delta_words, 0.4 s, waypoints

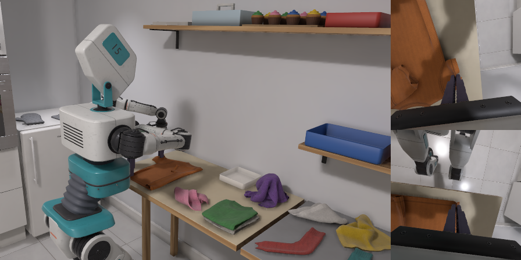R -314 712 1584, -6 100 6, -71 -8 70, 4. L -178 694 1819, -1 100 2, -71 -2 70, 5. Base. Camera 1514, 1 28 96, 100 -4 0

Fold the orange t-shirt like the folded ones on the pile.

R right 7 up 13 near 7 tipaway 5 tipleft 5 close 3 L right 19 up 32 near 19 tipaway 2 tipleft 1 open 1 B500500500
